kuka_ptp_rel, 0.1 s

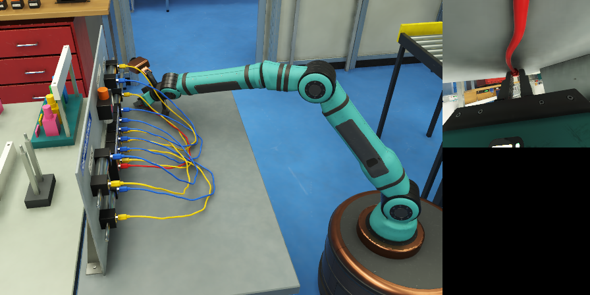R joints 10 35 70 -28 23 34, 1139 -228 866, 75 -32 -58, 39 92 0, 14. Camera 617 1256 1803, 9 -79 -61, -99 -11 0

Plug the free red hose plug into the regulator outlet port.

PTP_REL {A1 -0.01, A2 -0.08, A3 -0.10, A4 0.18, A5 0.16, A6 -0.19}
GRIP(0.0)
